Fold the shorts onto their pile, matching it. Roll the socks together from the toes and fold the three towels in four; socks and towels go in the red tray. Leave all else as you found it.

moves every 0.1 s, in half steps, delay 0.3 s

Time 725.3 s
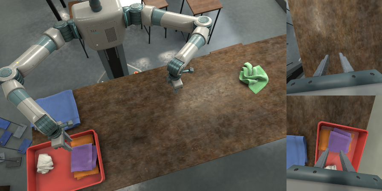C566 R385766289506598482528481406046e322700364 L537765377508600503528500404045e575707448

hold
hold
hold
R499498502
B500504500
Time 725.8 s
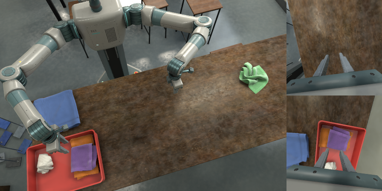C566 R383760286504599487528487405046e328697363 L537765377508600503528500404045e575707448

B500510500
B500518500
B500526500
B500534500
B500540500
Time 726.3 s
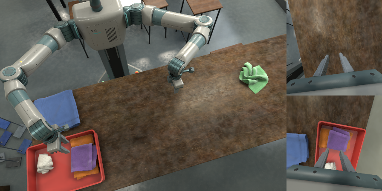C566 R385760287504599487528486405046e330697363 L539765377509600503528500404045e576707449

B499545501
B499551501
B500556500
B500561500
B500564500
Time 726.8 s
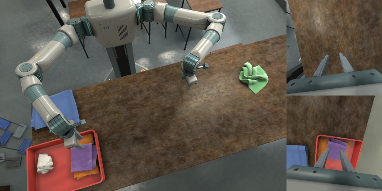C566 R406760293504599487528486405046e348696368 L559765384508600503528500404045e595707454

B499568501
B499570501
B499571501
B500571500
B500572500
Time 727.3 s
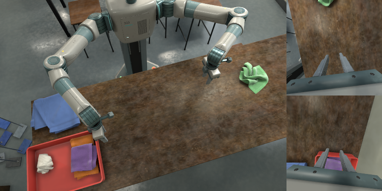C566 R439760302504599487528486405046e380697378 L593765394508600503528500404045e627707464

B500571500
B500569501
B499566501
B499563501
B499559500
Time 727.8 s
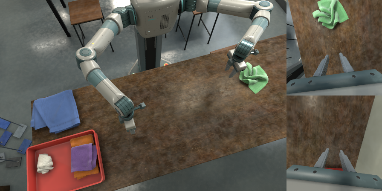C566 R477760314504599487528486405046e418697389 L630765405508600503528500404045e664707476

B500554500
B500549500
B500543501
B500536500
B500529500
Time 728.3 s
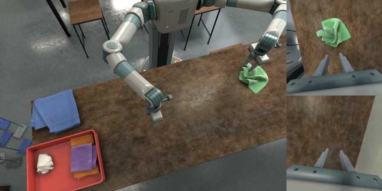C566 R508760323503599487528486405046e450696399 L662765415508600503528500404045e696707486

B500523500
B500516500
B500508500
hold
hold
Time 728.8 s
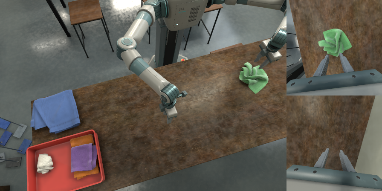C566 R525760328503599487529486405046e468697404 L678765420508600503528500404045e714707491

hold
hold
hold
hold
hold
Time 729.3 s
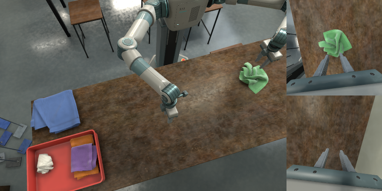C566 R525760328504599487528486405046e470697404 L678765420508600503528500404045e716707492

hold
R504498506 L499498504500498500500
R536500518501504496500 L505500508500490500500
R574502531503506493500 L514504514497482501500
R600504541506508490500 L520506516497476501500
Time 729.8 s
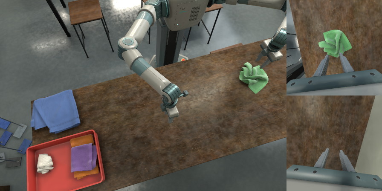C566 R526760328504599487529486405046e470697404 L679765420508600503529500404045e716707492

R608504544506510490500 L521508519497472503500
R609504546506510490500 L521506519499472504500
R607504545504510489500 L519506518499472502500
R607502545504508489500e554500487 L519504518497472501500
R606502543507508488500e556502487 L517506517497472501500
